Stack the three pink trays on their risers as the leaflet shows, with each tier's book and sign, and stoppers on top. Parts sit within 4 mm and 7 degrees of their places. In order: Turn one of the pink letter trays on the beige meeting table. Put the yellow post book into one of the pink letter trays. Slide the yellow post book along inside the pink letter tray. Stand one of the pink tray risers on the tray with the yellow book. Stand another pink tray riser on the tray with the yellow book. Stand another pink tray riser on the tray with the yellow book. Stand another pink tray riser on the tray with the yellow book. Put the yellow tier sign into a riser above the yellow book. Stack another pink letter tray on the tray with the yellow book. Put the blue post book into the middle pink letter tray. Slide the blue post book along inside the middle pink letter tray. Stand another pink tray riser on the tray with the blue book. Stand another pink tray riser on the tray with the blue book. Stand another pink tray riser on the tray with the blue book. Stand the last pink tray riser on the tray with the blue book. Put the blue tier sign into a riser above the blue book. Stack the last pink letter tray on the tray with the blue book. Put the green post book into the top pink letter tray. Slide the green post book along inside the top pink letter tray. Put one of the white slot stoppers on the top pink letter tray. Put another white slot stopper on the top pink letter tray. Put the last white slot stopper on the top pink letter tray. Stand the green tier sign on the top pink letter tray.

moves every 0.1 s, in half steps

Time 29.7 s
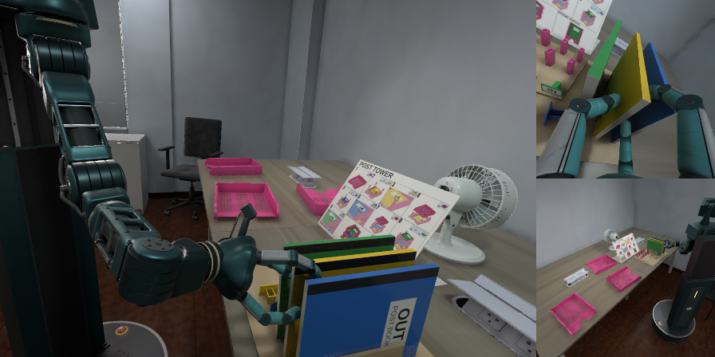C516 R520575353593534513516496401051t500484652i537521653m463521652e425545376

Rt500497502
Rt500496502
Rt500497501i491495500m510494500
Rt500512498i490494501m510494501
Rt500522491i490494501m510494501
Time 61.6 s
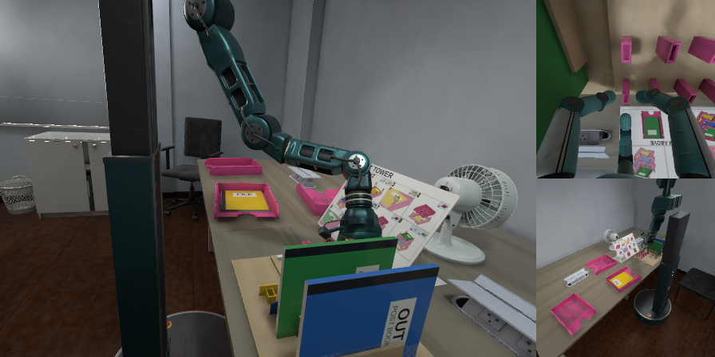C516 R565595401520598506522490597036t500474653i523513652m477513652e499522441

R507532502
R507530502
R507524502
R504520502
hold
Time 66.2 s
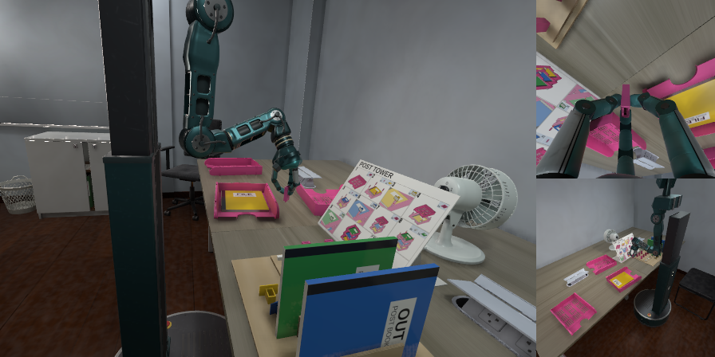C516 R521575484510598517439492579011t500487654i511507652m487508653e452534455

R418512614501466502500
R416512612501466502500
R412512610501464502500
R411510608501464502500
R408508608501466502500
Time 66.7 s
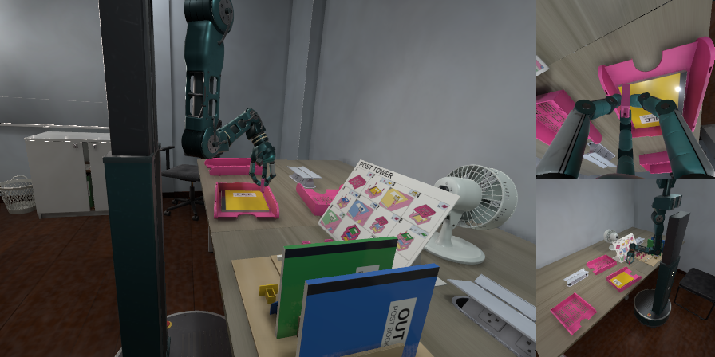C516 R500578512504598518418493557011t500487654i511507652m487508653e456534452

R407508606502466503500
R404506606504468502500
R402506603503470500500
R401502601501474502500
R401500601501476502500
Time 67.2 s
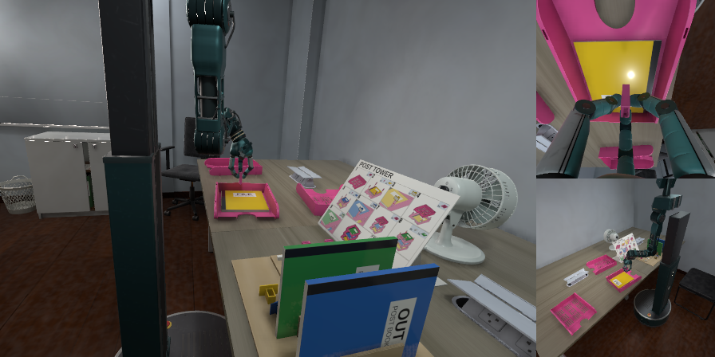C516 R475579538499598519406493534011t500487654i511507652m487508653e459534466

R402498603501482502500
R402496600500488500500
R404494596
R411494588
R428502571501502502500
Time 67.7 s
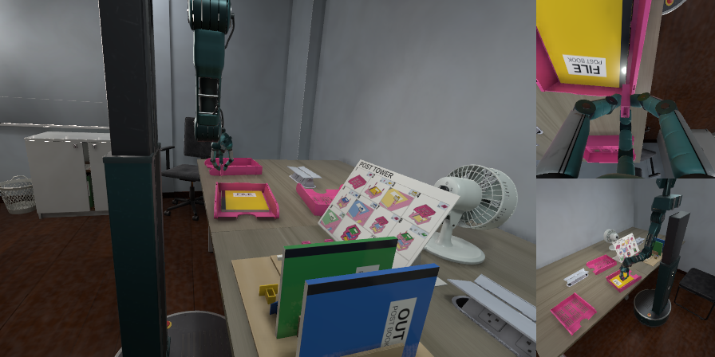C516 R452578562499598519404493527011t500487654i511507652m487508653e452528490

R448512551501504502500
R473526528501504502500
R490530510
R500522500
hold
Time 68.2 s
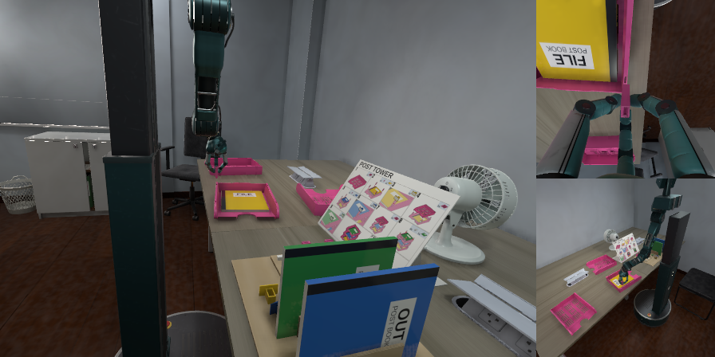C516 R446583567499598519405493529011t500487654i511507652m487508653e448524498

hold
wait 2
R502502499
R503506500500502500500
R503510500500504500500
R501510502
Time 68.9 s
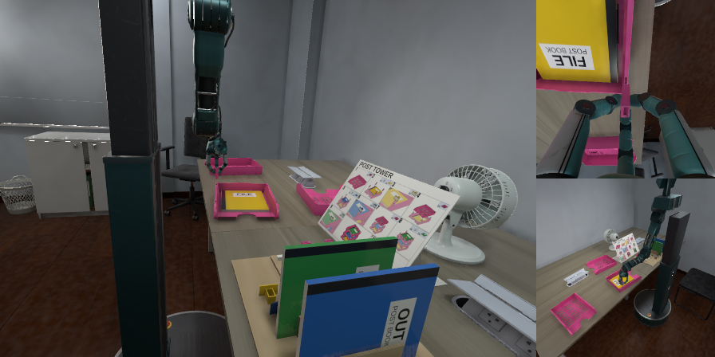C516 R447585567499598520405493531011t500487654i511507652m487508653e448524498

R500512500
R500510500
R500510500
R500510500
R500512500
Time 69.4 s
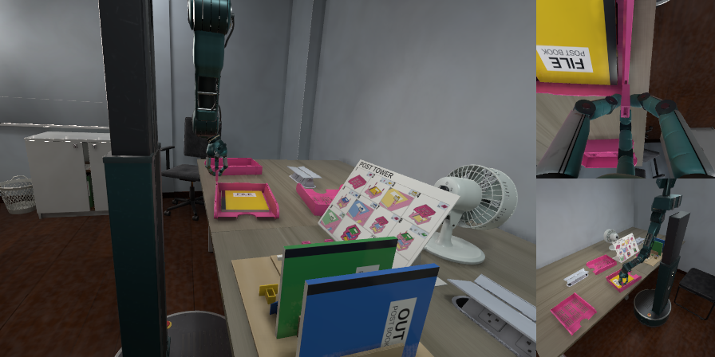C516 R447587567499598520405493531011t500487654i511507652m487508653e448524498

R500510500
R500510500
R500510500
R500510500
R500510500
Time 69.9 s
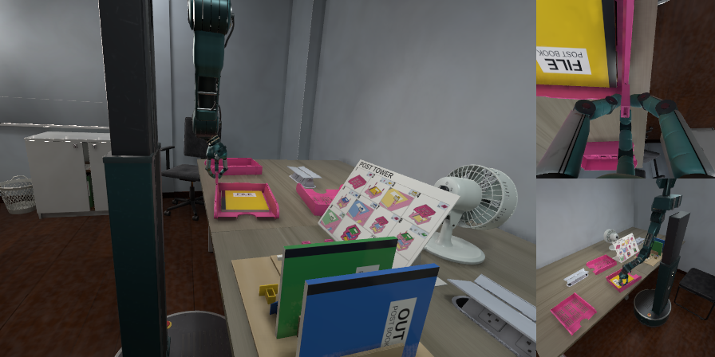C516 R447590567499598520405493531011t500487654i511507652m487508653e448524498

R500510500
R500510500
R500508500
hold
hold
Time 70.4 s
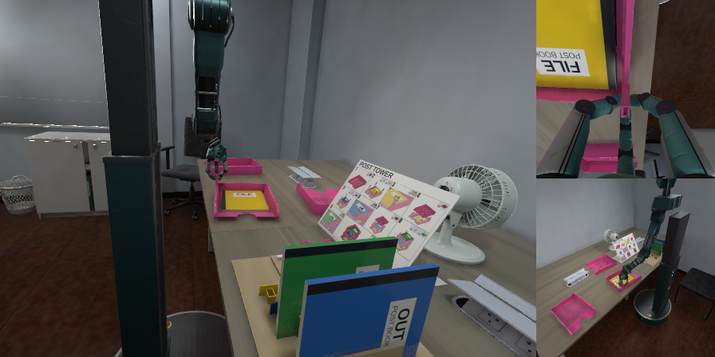C516 R447592568499598520405493531011t500487654i511507652m487508653e448523499

hold
Rt500489498i507504499m492505499
Rt500491497
Rt500491497i507504499
Rt500491500i508505501m495503501
Rt500497502i504502502m499501501
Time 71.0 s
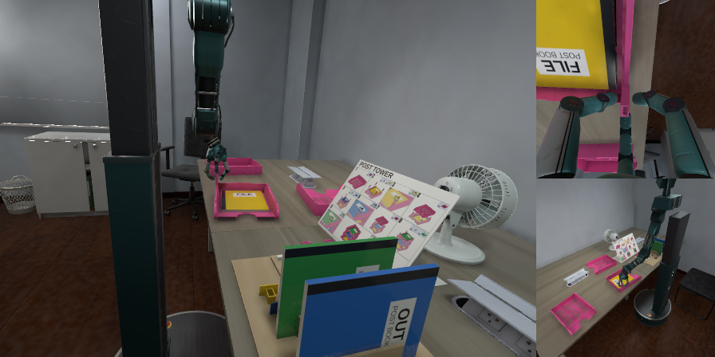C516 R447592567499598520405493531030t500476650i519511651m479512652e448523499

Rt500500502
Rt500503501m501499500
hold
hold
hold
R500480500t500497500i502501500m498501500
